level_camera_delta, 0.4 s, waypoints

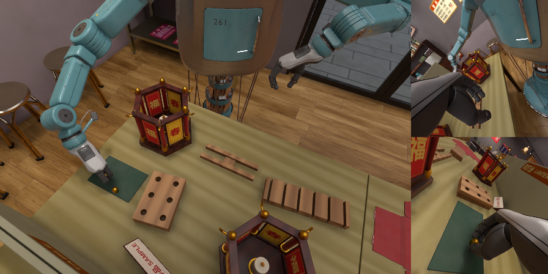R -310 672 347, 0 100 0, 66 0 -75, 12, tips 15 32 124, 24 58 126, 6 58 125. L 259 467 566, 0 100 0, 100 0 5, 30, tips 15 -25 125, 24 -69 125, 7 -69 125. Base. Camera 1500, 2 80 60, 100 -3 0

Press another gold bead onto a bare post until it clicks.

R504439502500500500488t501505499i499496499m500498499 L500500500500500500501t500500500i500499500m500499500
